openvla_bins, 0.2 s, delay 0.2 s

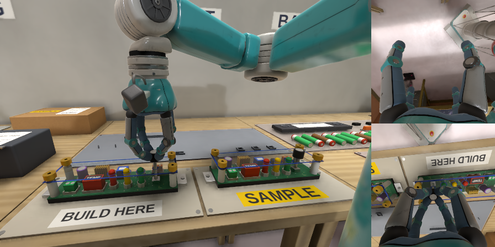R -56 50 276, 0 96 30, -73 -20 65, 12, tips 0 -13 122, 13 0 122, 0 13 122, -13 0 122. L -446 -23 -232, 0 96 29, 70 -21 68, 126, tips 0 73 123, 73 0 123, 0 -73 123, -73 0 123. Base. Head -46 17. Camera 1057, 0 -96 -29

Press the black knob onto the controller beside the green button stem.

128 129 128 128 128 128 0 128 136 120 119 128 115 128 119 115 137 128 114 128 128 128 128 128 128 255 128 128 128 128 128 128 128 128 128 128 128 128 128 128 128 128 128
